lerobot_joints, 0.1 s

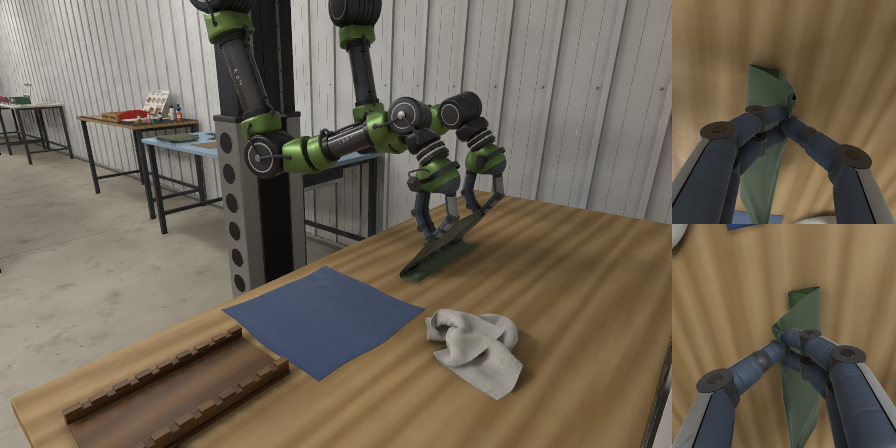R joints -18 10 102 -12 -74 -163, 567 -85 969, 0 0 -100, -100 0 0, 0, tips 0 -7 145, 12 5 147, -12 4 147. L joints -14 9 104 -13 -75 -162, 568 124 970, 0 0 -100, 100 9 0, 0, tips 0 7 145, 12 -6 147, -12 -5 147. Torso joints 718. Base. Camera 980 -808 1279, -65 68 -34, 73 69 -1
{"right_j1.pos": -18.1, "right_j2.pos": 10.3, "right_j3.pos": 102.2, "right_j4.pos": -11.9, "right_j5.pos": -74.0, "right_j6.pos": -162.6, "right_grip.pos": 0, "right_thumb_x.pos": 0.0, "right_thumb_y.pos": -7.0, "right_thumb_z.pos": 145.5, "right_index_x.pos": 11.5, "right_index_y.pos": 4.7, "right_index_z.pos": 146.8, "right_middle_x.pos": -11.5, "right_middle_y.pos": 3.9, "right_middle_z.pos": 147.3, "left_j1.pos": -14.0, "left_j2.pos": 9.2, "left_j3.pos": 103.7, "left_j4.pos": -12.6, "left_j5.pos": -74.6, "left_j6.pos": -161.9, "left_grip.pos": 0, "left_thumb_x.pos": 0.0, "left_thumb_y.pos": 6.8, "left_thumb_z.pos": 145.3, "left_index_x.pos": 11.5, "left_index_y.pos": -6.1, "left_index_z.pos": 147.0, "left_middle_x.pos": -11.5, "left_middle_y.pos": -4.8, "left_middle_z.pos": 146.9, "t1.pos": 718.0, "forward.pos": 0.0, "left.pos": 0.0, "turn_left.pos": 0.0}

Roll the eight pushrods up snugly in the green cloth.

{"right_j1.pos": -18.0, "right_j2.pos": 10.5, "right_j3.pos": 101.6, "right_j4.pos": -11.9, "right_j5.pos": -73.6, "right_j6.pos": -162.6, "right_grip.pos": 0, "right_thumb_x.pos": 0.0, "right_thumb_y.pos": 4.9, "right_thumb_z.pos": 140.1, "right_index_x.pos": 11.5, "right_index_y.pos": -4.6, "right_index_z.pos": 142.7, "right_middle_x.pos": -11.5, "right_middle_y.pos": -6.7, "right_middle_z.pos": 142.6, "left_j1.pos": -14.0, "left_j2.pos": 9.4, "left_j3.pos": 103.1, "left_j4.pos": -12.6, "left_j5.pos": -74.2, "left_j6.pos": -161.9, "left_grip.pos": 0, "left_thumb_x.pos": 0.0, "left_thumb_y.pos": -5.0, "left_thumb_z.pos": 139.6, "left_index_x.pos": 11.5, "left_index_y.pos": 3.6, "left_index_z.pos": 142.6, "left_middle_x.pos": -11.5, "left_middle_y.pos": 4.8, "left_middle_z.pos": 142.5, "t1.pos": 718.0, "forward.pos": 0.0, "left.pos": 0.1, "turn_left.pos": 0.0}
